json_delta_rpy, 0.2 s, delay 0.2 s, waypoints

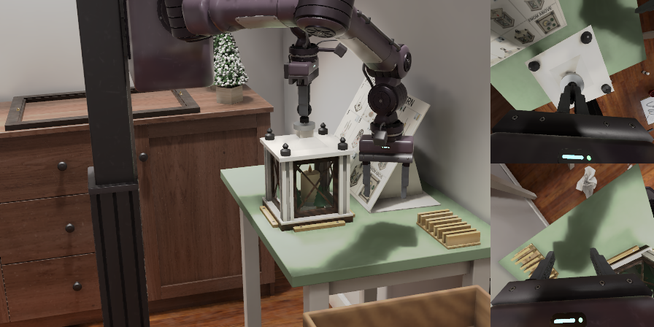R 461 -289 133, 0 0 -100, -89 45 0, 66. L 354 -44 267, 0 0 -100, -51 -86 0, 7. Base. Camera -124 -1646 682, 19 93 -31, 98 -21 -4

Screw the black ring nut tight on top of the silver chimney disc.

{"right": {"position": {"x": 0.0, "y": -0.6, "z": -0.3}, "rotation": {"roll": 0.1, "pitch": 0.2, "yaw": -0.7}}, "left": {"position": {"x": -0.6, "y": 0.1, "z": 0.2}, "rotation": {"roll": -0.4, "pitch": -0.1, "yaw": -6.8}, "grip": 0.00}, "base": {"forward": -0.2, "left": 0.3, "turn_left": 0.0}}
